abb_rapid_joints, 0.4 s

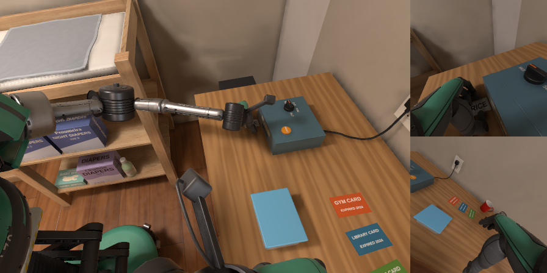R joints 96 40 -57 105 58 -98 52, 582 -133 253, 0 0 -100, 100 0 0, 96, tips 15 -12 123, 21 106 124, 4 106 125, -13 107 122, -28 104 102. L joints 69 35 -55 70 16 -90 125, 694 359 -2, 41 1 -91, 3 -100 0, 16, tips 17 -22 107, 18 -63 109, 6 -44 68, -10 -40 60, -21 -40 55. Torso joints 154. Camera 510 -149 625, 2 61 -79, 99 -15 -9
T_ROB_R: MoveAbsJ [95.7,40.1,-56.7,104.6,57.9,-98.0,52.1], vmax, fine, tool0;
T_ROB_R: g_MoveTo 96.0;
T_ROB_R: Set_thumb [14.9,-12.0,123.1];
T_ROB_R: Set_index [21.1,105.6,124.2];
T_ROB_R: Set_middle [3.9,106.3,125.3];
T_ROB_R: Set_ring [-12.6,106.7,121.6];
T_ROB_R: Set_little [-28.1,104.4,102.2];
T_ROB_L: MoveAbsJ [68.7,35.3,-54.9,69.9,15.9,-89.7,124.8], vmax, fine, tool0;
T_ROB_L: g_MoveTo 15.8;
T_ROB_L: Set_thumb [17.3,-22.4,107.2];
T_ROB_L: Set_index [17.9,-62.8,108.7];
T_ROB_L: Set_middle [6.4,-43.6,68.4];
T_ROB_L: Set_ring [-9.6,-39.9,60.3];
T_ROB_L: Set_little [-21.2,-39.6,55.0];
Set_torso [153.6];

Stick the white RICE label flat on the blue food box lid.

T_ROB_R: MoveAbsJ [95.7,40.1,-56.7,104.7,57.9,-98.0,52.1], vmax, fine, tool0;
T_ROB_L: MoveAbsJ [67.5,40.7,-53.6,81.8,18.5,-90.7,119.4], vmax, fine, tool0;
T_ROB_L: g_MoveTo 13.3;
T_ROB_L: Set_thumb [16.2,-23.4,106.2];
T_ROB_L: Set_index [17.9,-58.8,106.7];
T_ROB_L: Set_middle [6.4,-44.6,65.7];
T_ROB_L: Set_ring [-10.6,-41.7,59.2];
T_ROB_L: Set_little [-21.0,-39.9,53.5];
